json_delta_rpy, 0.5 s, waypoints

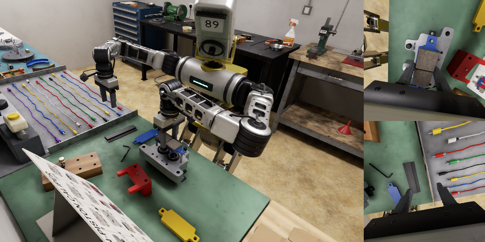R 351 -311 148, -1 0 -100, 0 -100 0, 62. L 332 46 127, 1 0 -100, 100 0 1, 48. Base. Camera 809 505 664, -63 -54 -56, -67 74 6

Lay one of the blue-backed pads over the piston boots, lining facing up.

{"right": {"position": {"x": -0.1, "y": 0.0, "z": 0.0}}, "left": {"position": {"x": 0.2, "y": -0.3, "z": -35.0}, "grip": 0.35}}
